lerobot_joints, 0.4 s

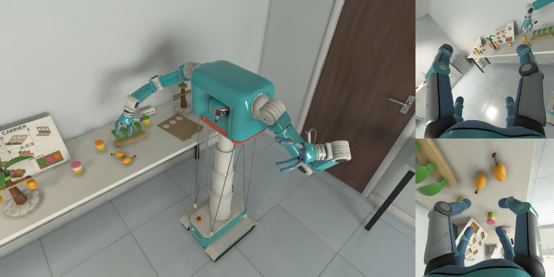R joints 20 59 -24 108 42 -83 8, 468 -430 214, 37 -15 -92, 85 45 27, 65, tips 0 -39 123, 40 0 123, 0 39 123, -40 0 123. L joints -19 35 80 124 -48 95 -110, 188 468 522, 72 -69 -14, -65 -73 21, 126, tips 0 73 123, 73 0 123, 0 -73 123, -73 0 123. Torso joints 625. Base. Camera 857 813 1163, -51 -58 -64, -77 64 2
{"right_j1.pos": 19.7, "right_j2.pos": 58.5, "right_j3.pos": -24.0, "right_j4.pos": 107.6, "right_j5.pos": 42.4, "right_j6.pos": -82.6, "right_j7.pos": 8.0, "right_grip.pos": 52, "right_thumb_x.pos": 0.0, "right_thumb_y.pos": -39.4, "right_thumb_z.pos": 122.8, "right_index_x.pos": 39.6, "right_index_y.pos": 0.0, "right_index_z.pos": 123.4, "right_middle_x.pos": 0.0, "right_middle_y.pos": 39.5, "right_middle_z.pos": 123.3, "right_ring_x.pos": -39.7, "right_ring_y.pos": 0.0, "right_ring_z.pos": 123.1, "left_j1.pos": -19.0, "left_j2.pos": 35.2, "left_j3.pos": 79.8, "left_j4.pos": 124.2, "left_j5.pos": -48.2, "left_j6.pos": 94.8, "left_j7.pos": -110.5, "left_grip.pos": 100, "left_thumb_x.pos": 0.0, "left_thumb_y.pos": 72.7, "left_thumb_z.pos": 123.1, "left_index_x.pos": 72.8, "left_index_y.pos": 0.0, "left_index_z.pos": 123.1, "left_middle_x.pos": 0.0, "left_middle_y.pos": -72.8, "left_middle_z.pos": 123.1, "left_ring_x.pos": -72.8, "left_ring_y.pos": 0.0, "left_ring_z.pos": 123.1, "t1.pos": 624.8, "forward.pos": 0.0, "left.pos": 0.0, "turn_left.pos": 0.0}

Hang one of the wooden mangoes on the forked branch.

{"right_j1.pos": 31.1, "right_j2.pos": 48.2, "right_j3.pos": -35.3, "right_j4.pos": 81.3, "right_j5.pos": 53.2, "right_j6.pos": -78.6, "right_j7.pos": -21.8, "right_grip.pos": 52, "right_thumb_x.pos": 0.0, "right_thumb_y.pos": -39.5, "right_thumb_z.pos": 122.8, "right_index_x.pos": 39.7, "right_index_y.pos": 0.0, "right_index_z.pos": 123.4, "right_middle_x.pos": 0.0, "right_middle_y.pos": 39.3, "right_middle_z.pos": 123.2, "right_ring_x.pos": -39.3, "right_ring_y.pos": 0.0, "right_ring_z.pos": 123.0, "left_j1.pos": -19.0, "left_j2.pos": 35.2, "left_j3.pos": 79.9, "left_j4.pos": 124.2, "left_j5.pos": -48.1, "left_j6.pos": 94.8, "left_j7.pos": -110.5, "left_grip.pos": 100, "left_thumb_x.pos": 0.0, "left_thumb_y.pos": 72.7, "left_thumb_z.pos": 123.1, "left_index_x.pos": 72.8, "left_index_y.pos": 0.0, "left_index_z.pos": 123.1, "left_middle_x.pos": 0.0, "left_middle_y.pos": -72.8, "left_middle_z.pos": 123.1, "left_ring_x.pos": -72.8, "left_ring_y.pos": 0.0, "left_ring_z.pos": 123.1, "t1.pos": 624.7, "forward.pos": 0.1, "left.pos": 0.0, "turn_left.pos": 0.0}
